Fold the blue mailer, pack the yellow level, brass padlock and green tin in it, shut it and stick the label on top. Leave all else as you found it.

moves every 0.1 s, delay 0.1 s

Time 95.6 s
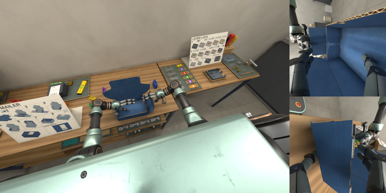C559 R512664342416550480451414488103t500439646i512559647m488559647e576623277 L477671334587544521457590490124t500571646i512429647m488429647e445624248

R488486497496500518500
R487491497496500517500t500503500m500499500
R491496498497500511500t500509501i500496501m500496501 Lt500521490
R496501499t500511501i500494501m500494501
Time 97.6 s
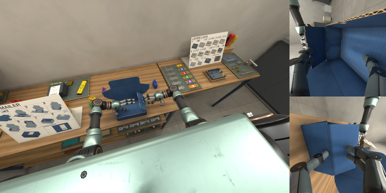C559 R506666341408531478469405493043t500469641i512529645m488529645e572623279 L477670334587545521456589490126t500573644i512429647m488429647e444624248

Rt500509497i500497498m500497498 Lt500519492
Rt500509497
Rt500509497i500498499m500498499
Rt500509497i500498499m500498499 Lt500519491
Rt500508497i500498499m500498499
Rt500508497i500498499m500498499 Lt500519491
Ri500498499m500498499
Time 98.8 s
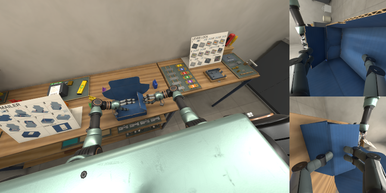C559 R506665341407531478470405493024t500480635i512521641m488522641e572623279 L477670334587545521456589490126t500572646i512429647m488429647e444624248

Rt500502500i500501500m500501500
Rt500499501i500504501m500505501
Rt500495502i500508501m500508501 Lt500518492
Rt500492503i500509502m500509502
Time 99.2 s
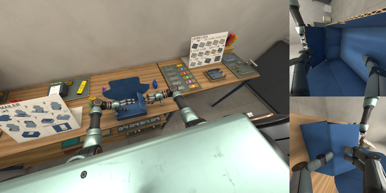C559 R506665341407531478470405493026t500480635i512523641m488523641e572623279 L477671334587545521456589490126t500572644i512429647m488429647e444624248

Rt500489503i500510501m500510501
Rt500486504i500510501m500510501 Lt500517493
hold
R497503499500500499500
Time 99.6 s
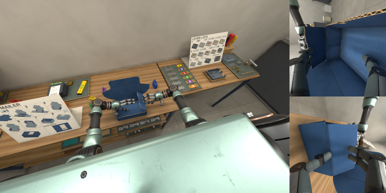C559 R506664341407530478470405493041t500476636i512534642m488534642e572623279 L477671335587545521456589490126t500572645i512429647m488429647e444624248

Lt500516493
hold
Rt500490503i500499500m500499500
Rt500491503 Lt500516494
Rt500489504i500501500m500501500
Rt500489504i500501500m500501500 Lt500516494
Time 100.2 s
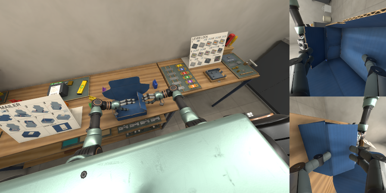C559 R506664341407531478470405493044t500475635i512536642m488536642e572623279 L477670335587545521456589490125t500572646i512429647m488429647e444624248

hold
Lt500516492
hold
Lt500516491
hold
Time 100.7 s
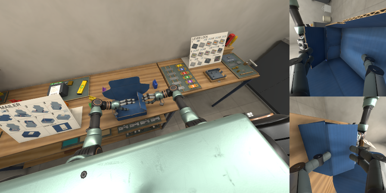C559 R506664341407531478470405493045t500475635i512537642m488537642e572623279 L477670335587545521456589490125t500571646i512429647m488429647e444624248

hold
Lt500517492
hold
hold
Lt500516493
hold
hold
Lt500516494
hold
Lt500515494
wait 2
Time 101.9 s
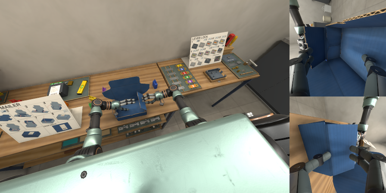C559 R506664341407531478470405493045t500475635i512537642m488537642e572623279 L477671335587545521456589490125t500571646i512429647m488429647e444624248

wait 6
R496503499502500492500
R494503499503500485500t500483504i500503498m500503498 Lt500516493
R494503499504500482500t500480505
R494503499504500481500t500477505
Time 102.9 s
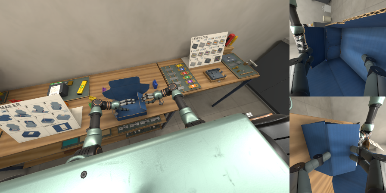C559 R505664341412543479458410490047t500474636i512538641m488538641e572624277 L477671335587545521456589490125t500571646i512429647m488429647e444624248

R494504499504501480500t500475505
R495506500504501480500t500472506i500502502m500502502
R496508500504500481500t500471505
R497511500505500481500t500470505
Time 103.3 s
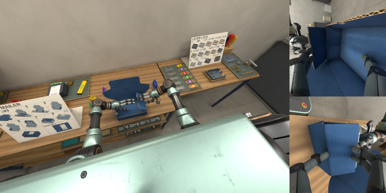C558 R503664341427566483435425485055t500469638i512540642m488541642e567625275 L477671335587545521456589491125t500571646i512429647m488429647e444624249

R497515501505501480500t500469504
R498520501504501481500t500468503i500501501
R497526501504500481500
R497532501503500482500t500466503
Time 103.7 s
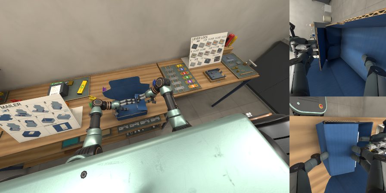C558 R502665341448584489418447481055t500470637i512542643m488541643e555625273 L477671336587544522456590492125t500572646i512429647m488429647e444624250

R498540501503500485500t500462504
R500547501502500489500t500473506i500496496m500497496
R500503505499500500500t500484506i500495500m500497500 L500502505499500500500
Rt500484510i500494501m500496501 L499503506
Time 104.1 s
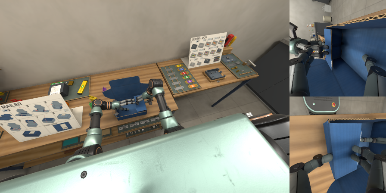C558 R502671343465594494409465479043t500480626i512542641m488540641e544624272 L477670336587544522456590493126t500573645i512429647m488429647e444624251

Rt500491504i500496500m500496500 Lt500513494
Rt500502501i500496499
Ri500496498m500497498
Rt500495502i500501497m500502498 Lt500512494
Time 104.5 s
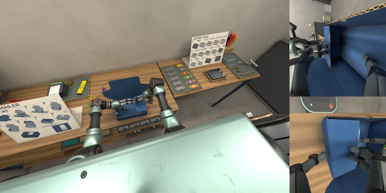C559 R502669341461592491410460480053t500466636i512537642m488536641e546624269 L477670335587545521456589491126t500574645i512429647m488429647e445624247

Ri500502497 Lt500511495
R500500500i500502497
Ri500501499m500502499 Lt500509496
hold
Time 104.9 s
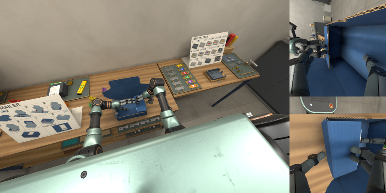C559 R502669341461592491411460480060t500461638i512538638m488538639e546624269 L477670335587544522456590492126t500575644i512429647m488429647e445624248

Ri500500501 Lt500508497
hold
R500502499 Lt500507497
R500510497 L499506496
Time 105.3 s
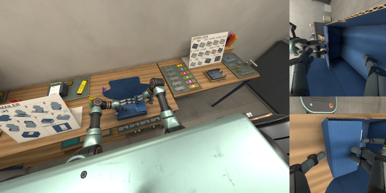C559 R502669341461592492411460480061t500461638i512539639m488539638e546624269 L477670335587544522456590492126t500574645i512429647m488429647e445624248

R500519494m500499501 L497508495499500499500t500507497
R501525495500500502500 L496510494498501498500
R502525498500500504500t500502498i500499500m500496496 L497510493t500509497
R502520500t500505498i500497500m500497500 L499509494
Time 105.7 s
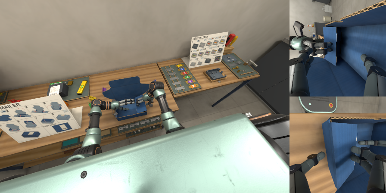C559 R502677339459591491411458480061t500461638i512539639m488539639e547625268 L476671335588544521457590492122t500568646i512429647m488429647e444623248

R501513500t500505499i500496499m500497500 L500508494t500514495
R501509500i500496499m500498501
R501508500m500497500 Lt500516494
R501507500500500500500t500501500i500497500 Lt500517494
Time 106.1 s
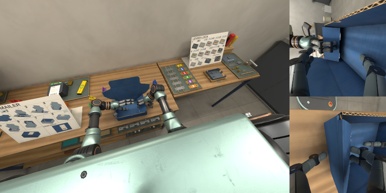C559 R503683340458590491412457480053t500466636i512536638m488536638e549625268 L475672335587544521457590493120t500566647i512429647m488429647e443623248

R502505500500500501500t500502499i500497499m500497499 Lt500518493
R502504500499500502500t500503499i500497499m500497499 Lt500519493
R503503500499500503500t500503498i500496498m500496498 Lt500520492
R503501500500500503500t500503498 Lt500521492
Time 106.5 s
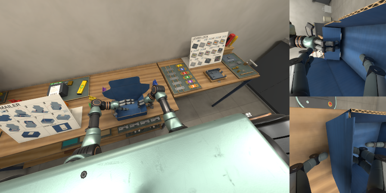C559 R503685340456589490413455480048t500468635i512534637m488534637e551625269 L475671335587544521457590493120t500566647i512429647m488429647e443623248

R503501500500500503500t500503498i500496498m500496498 Lt500522491
R503500500i500496498m500496498 Lt500523490
R503499501500500502500t500502499i500495498m500495498 Lt500523490
Rt500503499i500495498m500495498 Lt500524489
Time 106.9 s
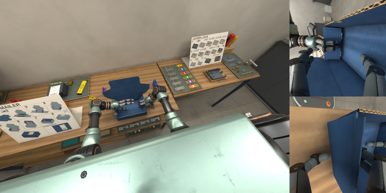C559 R504685340453588490415452480043t500472633i512532636m488532636e553625270 L475671335588543521457590493121t500567647i512429647m488429647e443623248

R502498500500500502500t500503498i500495497m500495497 Lt500525489
R503498500t500508493i500488492m500488492 Lt500525488
R503498501499500501500t500508494 Lt500526488
R503497501 Lt500526487
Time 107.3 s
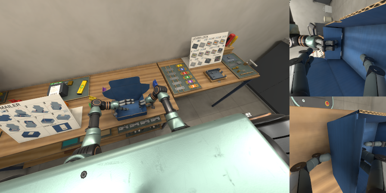C559 R504685340451586490416450481033t500478628i512528632m488528632e554625270 L476671335588543521457590493121t500568647i512429647m488429647e443623249

R504497501500500501500t500505498i500489495m500489495 Lt500527487
R504496501
R503496501t500505499i500490496m500490496 Lt500527487
R502495501t500506498i500489496m500489496 Lt500528486
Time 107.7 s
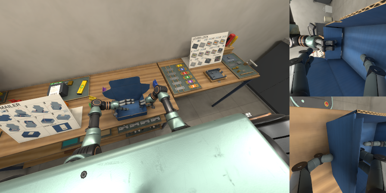C559 R504684340450586489416449481027t500481627i512525631m488525631e555625270 L476671335588543521458590493122t500568647i512429647m488429647e443623248

R502495501t500507497i500489495m500488495
Rt500508496i500488495m500488495
Rt500510495i500487494m500487494 Lt500529485
hold
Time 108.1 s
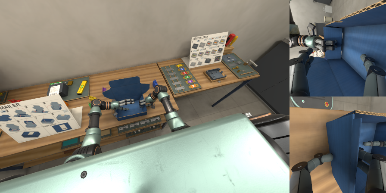C559 R504684340450586489416449481025t500481627i512523631m488523631e554625270 L476671335588543521458590493122t500569646i512429647m488429647e443623248

Rt500511495i500487494m500487494
R501498501t500512494i500487494m500487494 Lt500529484
R501500501 Lt500530484
R500501500t500513494i500486493m500486493
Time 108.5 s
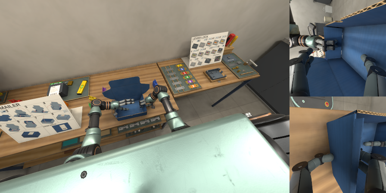C559 R504685340451586489416449481021t500483627i512520631m488520631e554625270 L476671335588543521458590493123t500570645i512429647m488429647e443623248

R499502500
R498504500t500513494i500487493m500487493
R497505500
Rt500512495i500488494m500488494
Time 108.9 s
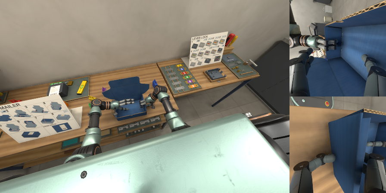C559 R504686340450586490416449481012t500487624i512516629m488516629e554625271 L475671335588543521458590493124t500571645i512429647m488429647e443623249

hold
R495502499
Rt500511496i500489496m500489496
hold
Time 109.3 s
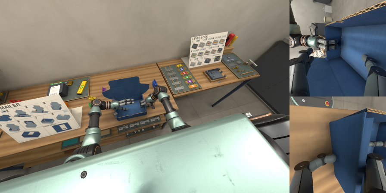C559 R504686341450586490416449481009t500488624i512514628m488515628e554625271 L475671335588543521457590493125t500571645i512429647m488429647e442623249

Rt500512495i500488495m500488495 Lt500527486
R495502499
hold
R496502499t500511495i500489495
R497501500t500509497i500491496m500491496
R497501500500500501500t500506498i500494497m500493497
R497500500502500501500t500502499i500497499m500497499
R498499501505500502500t500500499i500499500m500499500
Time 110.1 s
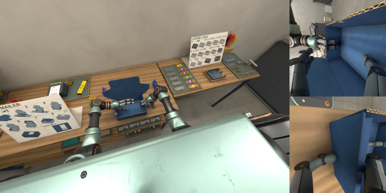C559 R504686341450586490416449480009t500488625i512514629m488514629e554625271 L476671335588543521458590493124t500571645i512429647m488429647e443623249

R498498502510500504500t500501500
R499496503514500506500
R499494504517500506500t500501500
R500493504518500506500
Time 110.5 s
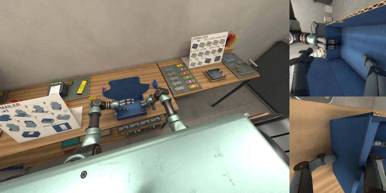C559 R504685341446584500419448474011t500487625i512515630m488515631e557626265 L476671335588543521458590493124t500570646i512429647m488429647e443623249

R500493504518499506500m500498498
R500493504518499505500t500502499i500497498
R501493504518500505500m500497497
R501493504519500505500t500502499i500496497
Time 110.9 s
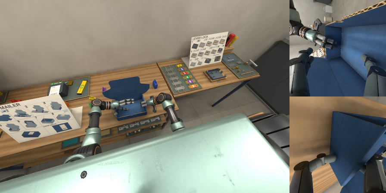C559 R504683343439577520423450460011t500488625i512516631m488516631e560627255 L476671335588543521458590493124t500570646i512429647m488429647e443623249

R502492504519500504500m500496497
R502492504518501504500i500495496
R503495503515501504500m500495497
R505498503511500503500i500494496m500494496
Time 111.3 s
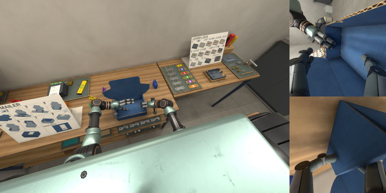C559 R504680345435565539426458448010t500489624i512516630m488516630e562627247 L476671335588542521458591493124t500570646i512429647m488429647e443623249

R506502503507500501500t500499500i500493496
R506506503
R507511502i500491495m500493495
R506514502t500498501i500493496m500494495 Lt500528485
